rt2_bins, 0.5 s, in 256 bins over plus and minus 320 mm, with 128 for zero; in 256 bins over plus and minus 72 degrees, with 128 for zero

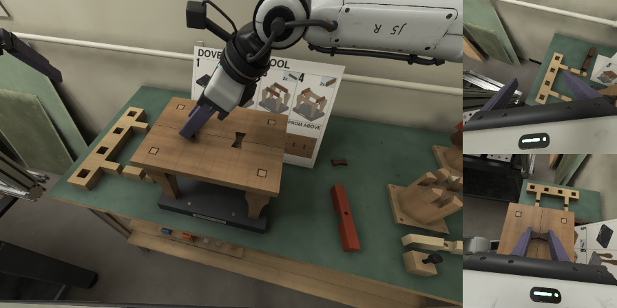R 462 97 248, 12 56 -82, 98 -21 0, 42. L 512 444 312, 55 17 -82, 30 -96 0, 122. Base. Head 2 52. Camera 145 2 553, 62 2 -79, 3 -100 0

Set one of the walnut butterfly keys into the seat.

0 128 128 125 128 128 128 191 128 128 128 128 128 128 13 128 128 128 128 128
